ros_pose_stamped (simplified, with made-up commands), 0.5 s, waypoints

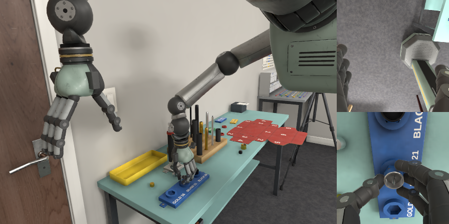R 483 -26 14, -2 -3 -100, -100 -5 2, 24, tips 0 -20 145, 23 12 145, 0 22 147, -23 12 145. L 407 419 368, 0 0 -100, 0 -100 0, 126, tips 0 76 145, 23 -74 147, 0 -74 147, -23 -74 147. Base. Camera 3 647 524, 61 -75 -26, -78 -62 -4
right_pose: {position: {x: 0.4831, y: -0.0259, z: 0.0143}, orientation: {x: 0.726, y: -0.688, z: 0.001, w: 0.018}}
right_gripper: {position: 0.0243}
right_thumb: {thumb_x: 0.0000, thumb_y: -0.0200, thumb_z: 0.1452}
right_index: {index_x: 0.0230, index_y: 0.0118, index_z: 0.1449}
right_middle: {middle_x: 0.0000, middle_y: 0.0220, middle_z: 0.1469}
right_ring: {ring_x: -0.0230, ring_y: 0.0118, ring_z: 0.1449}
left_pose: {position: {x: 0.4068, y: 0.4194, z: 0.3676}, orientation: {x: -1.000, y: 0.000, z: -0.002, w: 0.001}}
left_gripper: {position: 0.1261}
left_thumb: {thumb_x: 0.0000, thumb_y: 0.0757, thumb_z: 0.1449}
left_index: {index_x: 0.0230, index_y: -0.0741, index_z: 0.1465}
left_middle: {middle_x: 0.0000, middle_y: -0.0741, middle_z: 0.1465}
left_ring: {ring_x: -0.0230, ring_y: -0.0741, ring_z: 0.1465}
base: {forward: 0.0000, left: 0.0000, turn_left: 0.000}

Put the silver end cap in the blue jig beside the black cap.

right_pose: {position: {x: 0.4826, y: -0.0256, z: 0.0062}, orientation: {x: 0.726, y: -0.688, z: 0.001, w: 0.018}}
right_gripper: {position: 0.0093}
right_thumb: {thumb_x: 0.0000, thumb_y: -0.0119, thumb_z: 0.1426}
right_index: {index_x: 0.0230, index_y: 0.0122, index_z: 0.1449}
right_middle: {middle_x: 0.0000, middle_y: 0.0095, middle_z: 0.1431}
right_ring: {ring_x: -0.0230, ring_y: 0.0122, ring_z: 0.1449}
left_pose: {position: {x: 0.4068, y: 0.4195, z: 0.3675}, orientation: {x: -1.000, y: 0.000, z: -0.002, w: 0.001}}
